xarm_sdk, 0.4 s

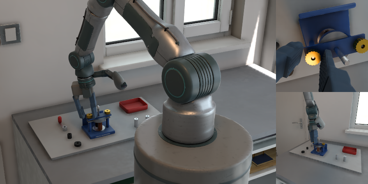R 603 68 105, -6 -13 -99, -46 -87 14, 32. Base. Camera -915 680 977, 80 -43 -43, -47 -88 1
arm.set_servo_cartesian([602.7, 68.3, 104.6, 171.7, -0.5, -27.8])
arm.set_gripper_position(299)
base.move(0.0, 0.0, 0.0)

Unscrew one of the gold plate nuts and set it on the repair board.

arm.set_servo_cartesian([595.5, 78.3, 104.0, 172.0, -0.3, -82.3])
base.move(0.2, 0.1, 0.0)
